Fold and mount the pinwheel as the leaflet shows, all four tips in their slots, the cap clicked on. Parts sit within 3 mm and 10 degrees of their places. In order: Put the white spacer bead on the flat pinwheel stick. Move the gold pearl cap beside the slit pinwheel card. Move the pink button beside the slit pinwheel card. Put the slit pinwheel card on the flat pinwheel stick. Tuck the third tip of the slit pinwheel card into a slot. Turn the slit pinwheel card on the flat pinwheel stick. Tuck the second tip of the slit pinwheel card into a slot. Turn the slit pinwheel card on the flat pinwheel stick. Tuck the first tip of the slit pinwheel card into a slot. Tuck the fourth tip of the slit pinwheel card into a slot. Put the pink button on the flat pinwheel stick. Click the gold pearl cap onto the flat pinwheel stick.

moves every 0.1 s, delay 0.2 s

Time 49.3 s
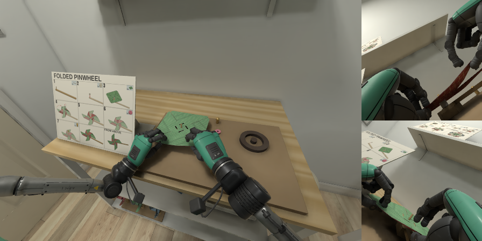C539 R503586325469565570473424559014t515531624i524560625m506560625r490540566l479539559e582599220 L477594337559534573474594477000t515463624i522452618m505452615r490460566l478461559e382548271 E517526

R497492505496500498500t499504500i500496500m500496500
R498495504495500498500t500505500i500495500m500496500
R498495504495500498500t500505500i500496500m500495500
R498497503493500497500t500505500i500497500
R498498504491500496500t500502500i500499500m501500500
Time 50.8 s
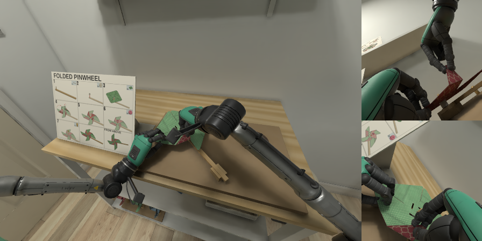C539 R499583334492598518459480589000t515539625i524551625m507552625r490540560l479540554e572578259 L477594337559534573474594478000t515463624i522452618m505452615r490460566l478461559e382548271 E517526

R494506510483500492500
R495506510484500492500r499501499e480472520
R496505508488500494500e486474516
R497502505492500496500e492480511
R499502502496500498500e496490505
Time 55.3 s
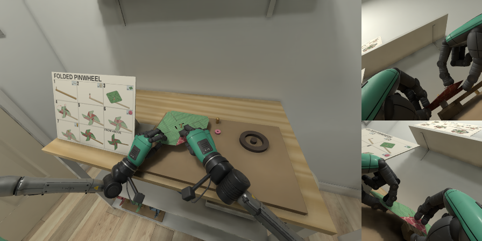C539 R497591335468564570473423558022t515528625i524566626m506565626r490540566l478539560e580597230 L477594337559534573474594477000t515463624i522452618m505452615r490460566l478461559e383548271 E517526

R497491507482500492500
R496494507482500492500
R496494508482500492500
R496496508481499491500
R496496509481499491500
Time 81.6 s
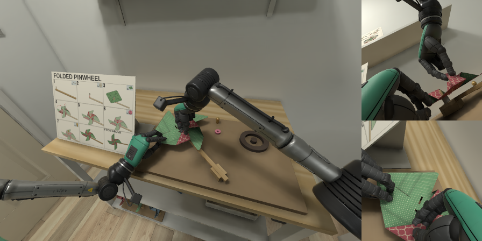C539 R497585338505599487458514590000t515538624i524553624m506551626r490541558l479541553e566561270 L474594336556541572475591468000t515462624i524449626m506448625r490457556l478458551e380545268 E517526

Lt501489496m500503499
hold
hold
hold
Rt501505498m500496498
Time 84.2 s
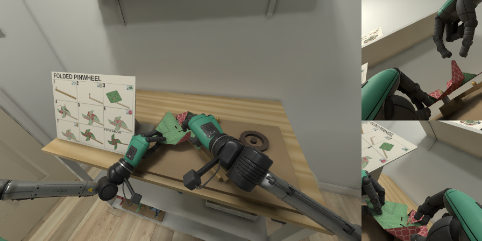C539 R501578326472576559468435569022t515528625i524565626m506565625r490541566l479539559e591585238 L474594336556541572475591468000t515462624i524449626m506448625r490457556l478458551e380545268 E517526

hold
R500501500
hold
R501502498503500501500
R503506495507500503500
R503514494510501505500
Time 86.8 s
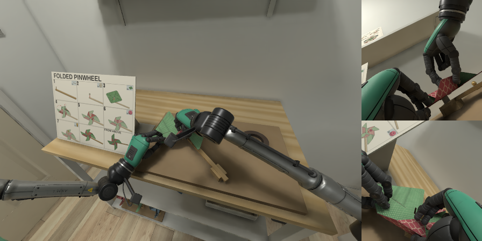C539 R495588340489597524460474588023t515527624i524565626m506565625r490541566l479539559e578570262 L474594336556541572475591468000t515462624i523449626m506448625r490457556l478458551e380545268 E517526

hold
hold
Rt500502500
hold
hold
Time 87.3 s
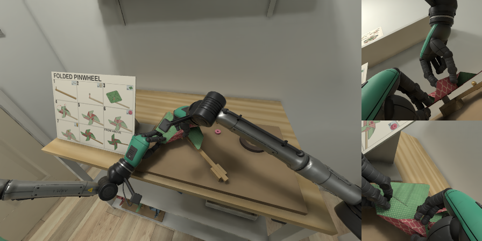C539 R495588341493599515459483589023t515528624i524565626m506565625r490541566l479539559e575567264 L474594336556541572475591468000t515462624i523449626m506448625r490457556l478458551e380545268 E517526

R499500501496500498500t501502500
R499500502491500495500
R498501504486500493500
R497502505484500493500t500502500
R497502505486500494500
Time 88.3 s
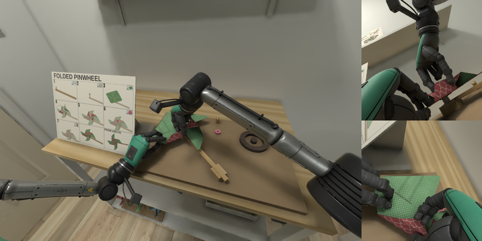C539 R494589342506599489458512590021t515529625i524565626m506564625r490541566l479539559e563559271 L474594336556540572475591468000t515462624i523449626m506448625r490457556l478458551e380546268 E517526

R501499499504500501500m500503501
R503497497508500504500e518506494
R504496494513500506500
R504494492515500507500t501503499
R504495492517500508500m500499500
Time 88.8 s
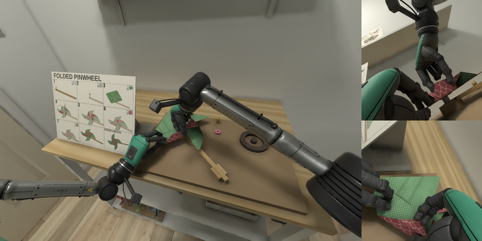C539 R494589342504600492458509590023t515527625i524565626m506566626r490541566l479539559e565559271 L474594336556540572475591468000t515462624i525449626m506448625r490457556l478458551e380545268 E517526

R503495493517500508500t500499500
R503495494517500508500
R503495494517500508500
R503496494517500508500
R502497494516500508500
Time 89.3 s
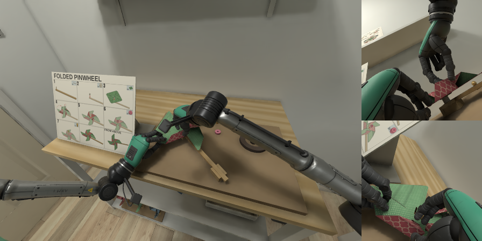C539 R495586340491597521459478588021t515529624i524565626m506565626r490541566l479539559e578567263 L474595336556541572475591468000t515462624i525449626m506448625r490457556l478458551e380546268 E517526

R502498496513500506500
R502499497509500504500
hold
hold
hold
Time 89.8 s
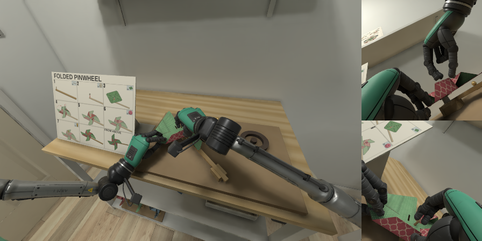C539 R496584339480587544463452579021t515529624i524565626m506565626r490541566l479539559e584576254 L474595336556541572475591468000t515462624i525449626m506448625r490457556l478458551e380546268 E517526

R502500495504500502500 Lt501492497i498505498m500502499
R504502489508500504500 Lt500497499i499502499m500501499
R508511483510500505500e514518473 Lt500501500i500499500m500499500
R511517482509500505500 Lt500501500i500499500
R516520490 Lt500502500i500498500m500498500
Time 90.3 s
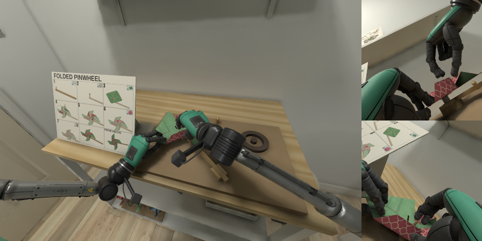C539 R497584336477583550465445576021t515529624i524565626m506565626r490541566l479539559e586578251 L474595336556541572475591468000t515463624i524448626m506448625r490457556l478458551e380546268 E517526

R522516501 Lt500502500i500498500m500497500
R528509514498500499500 Lt500505500i500493500m500492500r500501501l500501501
R530503522497500498500 Lt500511500i500487500m500488500r500501502
R528499529496500498500 Li500487500m500488500r500502506l500501504
R524500532496500498500 Lt500505500i499491500r500501504
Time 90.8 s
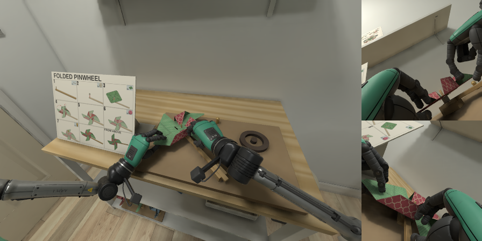C539 R506591336475580554466440573021t515529624i524565626m506565626r490541566l479539559e593582240 L474594336556541572475591468010t515468624i524443626m506442625r490458556l478459551e380545268 E517526

R518499535496500498500e502476521 Lr500503504l501501506
R513499537496500498500 Lr500501505
R506499539496500498500 Ll501501504
R501500539496500498500 Lr500499503l500500502
R496499533497500499500 Ll500500501
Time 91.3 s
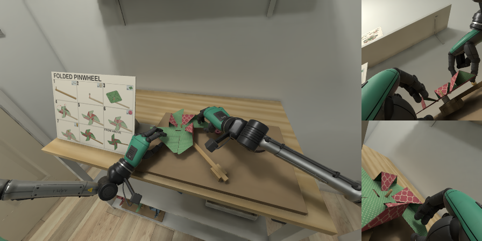C539 R516591353478585548464447577021t515529624i524565626m506565626r490541566l479539559e595571249 L474594336556541572475591468028t515475624i523431626m506432625r490460564l479461558e380545268 E517526

R495499524498500499500
R496500512
hold
hold
R500499500
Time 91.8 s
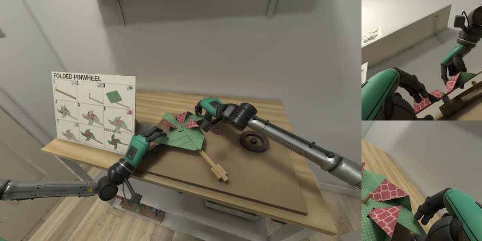C539 R515591365479587544463451579021t515529624i524565626m506565626r490541566l479539559e588564259 L474595336556541572475591468028t515475624i523431626m506432625r490460566l479461559e380545268 E517526

hold
R503498495t500495500i500505500m500505500 L501500499t500495500i500506500m500504500
R508495485502498501500t500493500i500506500m500506500 L502500497
R513492471505497503500 L502500496i500506499m500504500
R517492457508497504500 Lt500496500i500506499m500504500
R514493447509498505500 L501499499t500496500i500505500m500504500
R509496441510499505500 Lt500496500m500504500
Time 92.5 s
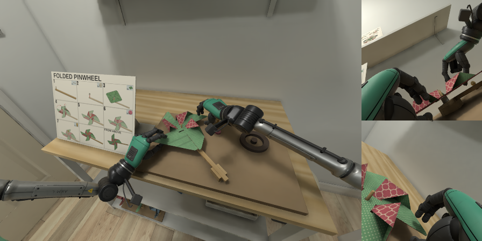C539 R518590360477585547462448577033t515523624i524571626m506571626r490541566l479539559e593566254 L475595335556541572475591468019t515470624i523437625m506435625r490460566l479461559e380546268 E517526

R497499441510499506500e514530447 Lt500496500i500504500m500504500
R485503443510500506500e501534450 Lt500496500i500505500m500504500
R474505449510500505500 Lt500496500i500505500m500505500
R469509455510500505500 Lt500496500i500505500m500505500
R471513468509500505500 Lt500496500i500504500m500505500
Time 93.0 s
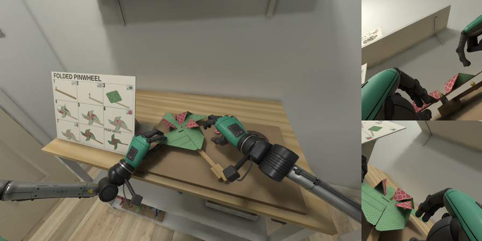C539 R518588330469572561467431565034t515522624i524571626m506571626r490541566l479539559e601583225 L475594335556541572475591468005t515464624i524445626m506442625r490460566l479461559e380546268 E517526

R477517485508500504500 Lt500501500i500501500m500505500
R485514497506500503500 Lt500495498i499503498m500501499
R493509501 Lt501490497i498505498m500501498r500500498l500500498
Lt501486495i498506497m499502497r500500497l501500497
Lt501489496m499504498
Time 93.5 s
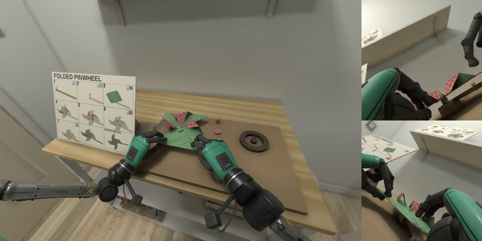C539 R507593320464562570471422555034t515522624i524571626m506571626r490541566l479539559e590596214 L475595335556541572475591468001t515463625i524448626m507447626r490460566l479461559e380546268 E517526

Li499508497r500500497l501499497
R499500501t500503500i500496500m500496500 Lr500500497
R497500505t500506500i500494500m500494500 Ll500500498
R495500510500500501500i500494500m500494500 Lr500500497l500500498
R496498510t500505500i500494500m500494500
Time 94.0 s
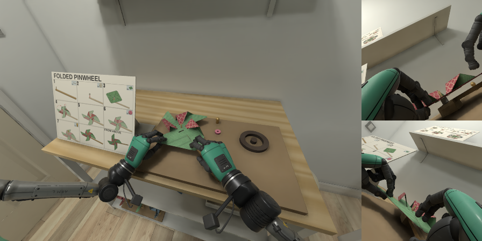C539 R507594321464561570472421554033t515523624i524570626m506570626r490541566l479539559e589597213 L475594335556541572475591468000t515461624i524448626m506447625r490460561l479460555e380546268 E517526

R497494507t500504500i500494500m500494500 Lr500499497l500499498
R498487505t500504500i500494500m500494500
R498483504499500499500t500504500i500493500m500494500
R498481505497500498500t500504500i500493500m500494500 Lr499499499l500499499
R497482506496499498500t500505500i500493499m500494499
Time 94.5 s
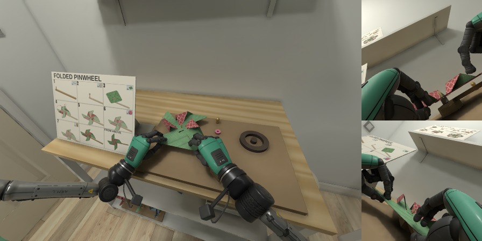C539 R505592324463561570473421555015t515530624i524560626m506560626r490541566l479539559e587597218 L475594335556541572475591468000t515461624i525448626m506447625r490459557l479459552e380546268 E517526

R496483507495499498500t500505500i500494499m500494499
R496486507495500498500t500505500 Lr500498499l500500499
R497490507496500498500t500505500
R497493505496500498500t500502499i499499500
R498495504495500497500t500506498i498497499m500498499r500500498l500500499
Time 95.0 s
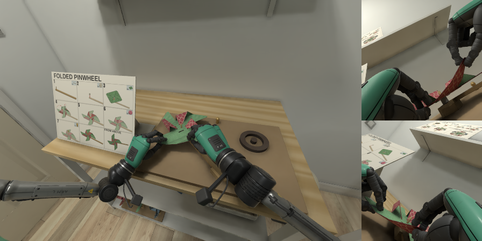C539 R503583328466567565470426560000t515537625i524551625m506551625r490541566l479539559e591590230 L475595335556541572475591468000t515461624i525448626m506447625r490457556l478458551e380546268 E517526

R499495503495500497500t500507497m500497498r500500497l501500497
R499496503493500496500i499496499m500496499e505485517
R498497504491500495500r500500497l501500497e504482521
R497497506487500494500r500500497
R496499507484500492500t501507498m499497498l500500498
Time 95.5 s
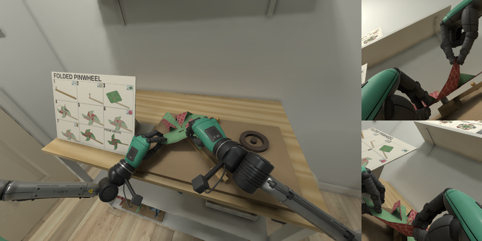C539 R502582329469574560466433566000t515538624i523551626m507551625r490540564l479539557e592585236 L475595335556541572475591468000t515461624i525448626m506447625r490457556l478458551e380546268 E517526

R496499509483499491500r499500497l500500498
R495499509483499491500
R495500510482500491500
R495501510482500491500r500501498l500501499
R495502510483500491500
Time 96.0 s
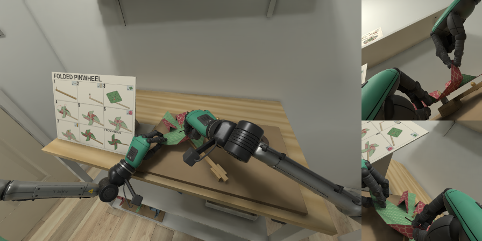C539 R501582332479590538459456580000t515538624i523550626m506550625r490540560l479539554e590574251 L475595335556540572475591468000t515461624i525448625m506447625r490457556l478458551e381546268 E517526

R495503509483500491500
R495504509483500491500r500501499l500501499
R494505510483499491500
R494506511483499491500
R494506510484500492500
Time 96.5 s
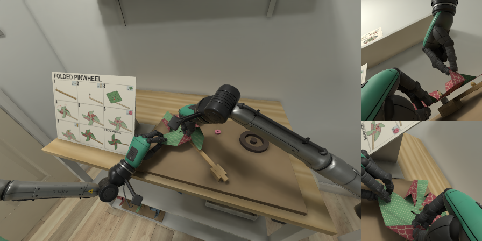C539 R499584336494599509455489589000t515538624i523550626m506550625r490541558l478540553e580564264 L475595335556540572475591468000t515461624i525448625m506447625r490457556l478458551e380546268 E517526

R496504508488500494500
R497502505492500496500 Li497508497m500503499
R499501503496500498500
hold
hold
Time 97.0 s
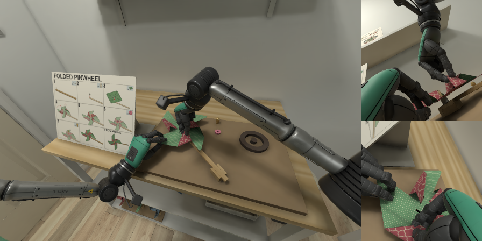C539 R497586339507598484454518587000t515537624i524551626m506551625r490542557l478541552e566556272 L475595335556541572475591468000t515461624i524448626m506447625r490457556l478458551e381546268 E517526

hold
Rt500504499i500498499m500498499
R499499500t500501500i500499500m500499500
R499498500t500499500i500501500m500501500
R500497500501500500500t500498500i500502500m500502500
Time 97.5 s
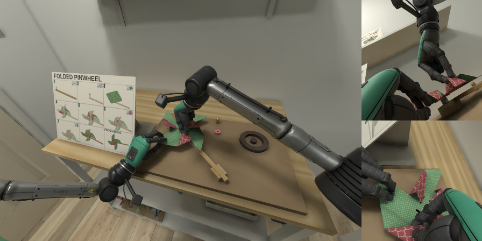C539 R497586339507598483455518587000t515537624i524551626m506551626r490542557l478541552e566556272 L475595335556540572475591468000t515461624i524448626m506447625r490457556l478458551e380546268 E517526

R501495498504500502500t500498499i500503500m500503499
R502492496508500504500t500497500i499503500m500503500
R504489495512500506500t500492500i500511500m500510500r500500502l500499502
R504486494515500508500t500491500i500512499m500511500r500500504l500499504e527509488
R505488492517501509500r500499503l500499503
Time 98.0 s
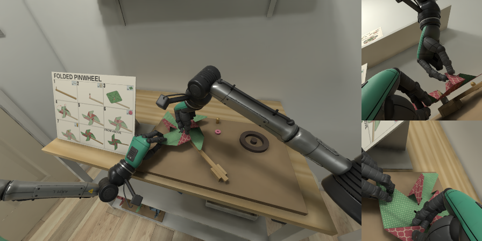C539 R498583338503600493454507588010t515532624i523556626m506556625r490542558l478541552e571558269 L475595335556541572475591468000t515461624i524448626m506447625r490457556l478458551e381546268 E517526

R505491490517501509500t500497500i500504500r500497504l501498503
R505495488517500509500t500501500r500498504l501499503
R506498487517500509500t500503500r500499503
R506500486517500509500
R506501486517500509500r500501501l500500502
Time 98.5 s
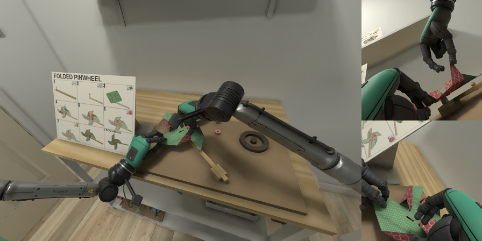C539 R500579334487597523456474586023t515527624i524566626m506565625r490539564l479539558e585566260 L475595335556541572475591468000t515461624i524448626m506447625r490457556l478458551e380546268 E517526

R506501486517500508500r500501501
R506501487517500508500r500501501
R506501487516500509500r500500501
R505502488515501508500 Lt500490497
R504502491512501506500
